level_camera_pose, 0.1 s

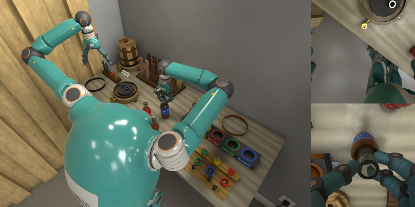R 20 752 738, 0 100 0, -71 0 70, 11, tips 0 -12 144, 12 22 146, -12 11 145. L -354 554 869, 0 100 0, 99 0 -15, 126, tips 0 75 145, 12 -74 147, -12 -74 147. Base. Camera 1726, -4 72 69, 100 5 0
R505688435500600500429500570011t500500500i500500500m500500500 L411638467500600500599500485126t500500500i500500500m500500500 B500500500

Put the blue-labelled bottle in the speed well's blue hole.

R505679435500600501429500570000t500514494i500484495m500492497
